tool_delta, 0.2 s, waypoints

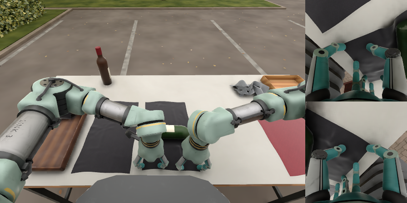R 143 554 223, 0 100 0, 0 0 -100, 59, tips 0 -38 147, 32 19 147, -32 19 147. L -6 555 231, 0 100 0, 0 0 100, 59, tips 0 37 146, 33 -19 146, -32 -19 147. Base. Head 0 45. Camera 1396, 0 71 70, 100 0 0

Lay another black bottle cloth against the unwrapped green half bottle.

R501499505500500500501t500500500i501500499m500500499 L499500505500500500501t500500500i500500500m500500499 B500500500 E500500
